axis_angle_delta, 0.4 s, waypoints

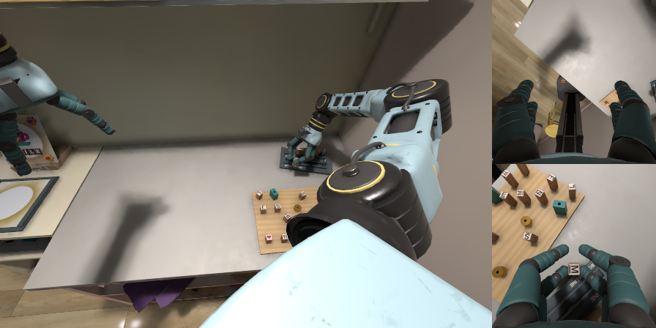R 307 -562 903, 8 52 -85, 99 -16 -1, 13, tips 19 -15 131, 19 14 131, -19 15 131, -19 -15 131. L 513 -31 1225, 0 0 -100, 0 -100 0, 112, tips 19 66 131, 19 -66 131, -19 -66 131, -19 66 131. Base. Camera 106 -61 1459, 44 -48 -76, -74 -68 0

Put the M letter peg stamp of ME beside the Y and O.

right position: 3.5 -2.1 0.0; rotation: -0.01 0.00 -1.00 29.5; gripper: 1.3; thumb: 0.0 0.0 0.0; index: 0.0 0.0 0.0; middle: 0.0 -0.5 -0.2; ring: 0.0 0.7 -0.3
left position: 0.0 0.0 0.0; rotation: -0.63 -0.77 -0.02 0.1
base: 0.0 0.0 0.0
